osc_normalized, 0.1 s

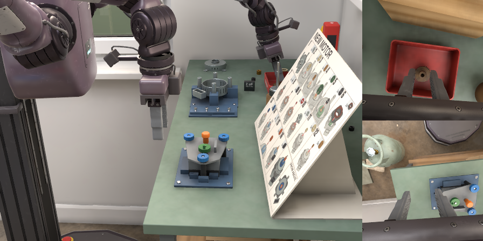R 323 -350 157, 0 0 -100, 15 99 0, 45. L 687 211 45, 30 -1 -95, -2 -100 0, 27. Base. Camera 363 -1192 571, 0 90 -43, 100 -2 -4

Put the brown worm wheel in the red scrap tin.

[0.000, 0.000, 0.000, 0.000, 0.000, 0.000, 0.19, -0.001, 0.001, 0.117, 0.000, 0.000, 0.000, 0.51, 0.000, 0.000, 0.000]
